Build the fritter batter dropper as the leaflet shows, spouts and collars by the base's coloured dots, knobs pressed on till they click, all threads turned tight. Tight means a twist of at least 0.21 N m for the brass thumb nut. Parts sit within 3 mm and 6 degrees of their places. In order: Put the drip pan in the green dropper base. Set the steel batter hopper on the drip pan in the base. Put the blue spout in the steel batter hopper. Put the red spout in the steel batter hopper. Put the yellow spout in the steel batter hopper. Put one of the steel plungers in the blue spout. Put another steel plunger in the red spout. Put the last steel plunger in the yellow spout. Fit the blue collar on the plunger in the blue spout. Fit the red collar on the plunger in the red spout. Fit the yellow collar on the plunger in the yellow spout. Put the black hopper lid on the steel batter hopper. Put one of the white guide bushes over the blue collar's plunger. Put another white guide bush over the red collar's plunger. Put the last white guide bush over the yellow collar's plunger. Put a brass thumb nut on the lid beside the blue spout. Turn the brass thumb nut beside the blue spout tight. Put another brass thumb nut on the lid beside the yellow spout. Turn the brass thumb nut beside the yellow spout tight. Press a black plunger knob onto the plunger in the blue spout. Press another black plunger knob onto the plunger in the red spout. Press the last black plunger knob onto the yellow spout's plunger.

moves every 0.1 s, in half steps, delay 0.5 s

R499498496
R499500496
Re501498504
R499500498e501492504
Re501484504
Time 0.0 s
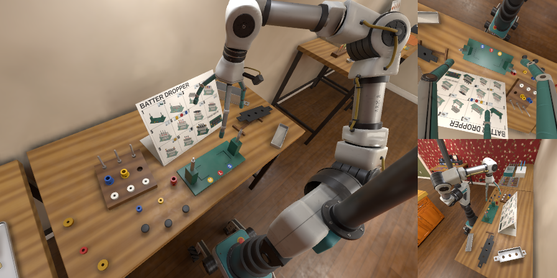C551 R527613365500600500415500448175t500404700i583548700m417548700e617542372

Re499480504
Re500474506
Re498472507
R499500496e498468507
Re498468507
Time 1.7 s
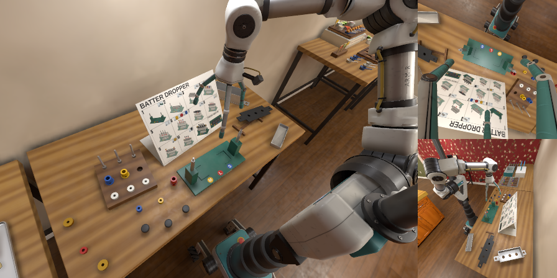C551 R527613365500600500414500448175t500404700i583548700m417548700e615524373

R520500507500488500500t500505500i496498500m504498500
R546508519500472500500t500510500i491495500m509495500
R583526534500454500500t500512500i490494500m510494500
R609544546500440500500t500511500i491494500m509494500
R623560552500430500500t500511500i491495500m509495500
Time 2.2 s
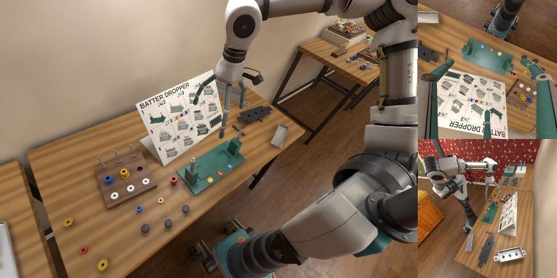C551 R527613365500600500415500448175t500404700i583548700m417548700e614523373

R626568556502428499500t500511500i490495500m510495500
R624574554502428499500t500511500i490495500m510495500e622570540
R623574552502428499500t500511500i491494500m509494500e624578531
R623576550501428498500t500511500i491494500m509494500e627598528
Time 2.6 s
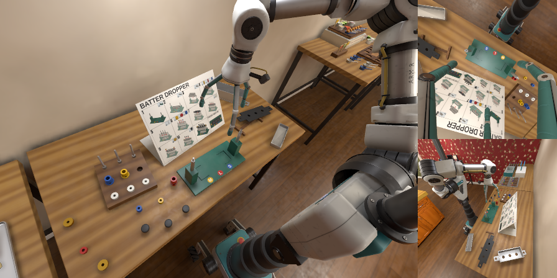C551 R534615368500600500423500436159t500414700i574543700m426543700e622525377

R623576552501428498500t500511500i490494500m510494500e629608518
R621578553501428498500t500501500i499500500m501500500e627610504
R621578553502430499500t500512499i484491499m516491499e627612487
R621580551502430499500t500502500i498499500m502499500e625610473
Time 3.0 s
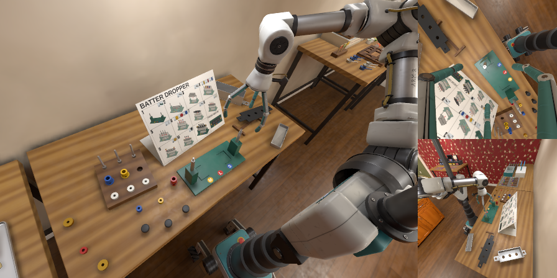C551 R557627379499600500459500409130t500429700i562536700m438536700e645536387

R619580551502430499500i498499500m502499500
R619582551501430498500t500497500e607598451
R617584552501430498500
R617586552501432498500t500501500
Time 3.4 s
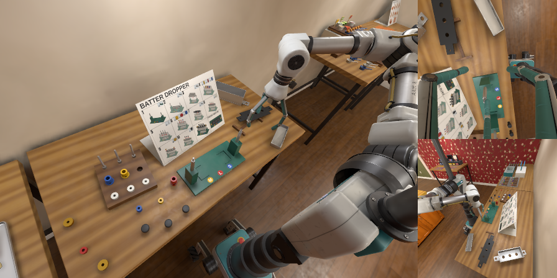C551 R580642390500600500503500400106t500441700i552530700m448530700e668555391

R614588549502434499500
R600582542502442499500
R581572532502452499500
R553552521501466498500
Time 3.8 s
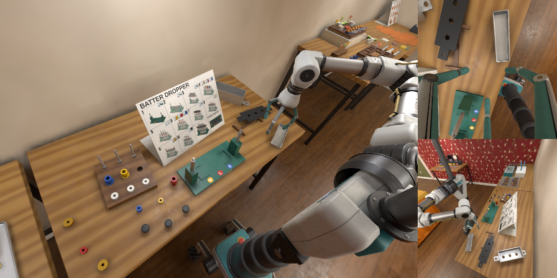C551 R602657400499600500546500411099t500444700i548528700m452528700e690574385

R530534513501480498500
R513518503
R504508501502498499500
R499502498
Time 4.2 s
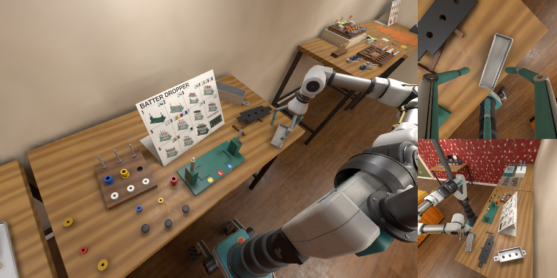C551 R623674409499600499578500437098t500445700i548528700m452528700e704587374

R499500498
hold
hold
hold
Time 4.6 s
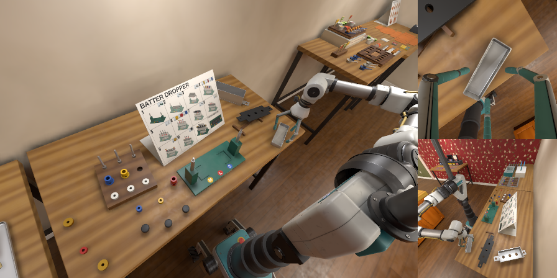C551 R631682413500600499587500450098t500445700i548528700m452528700e707590371

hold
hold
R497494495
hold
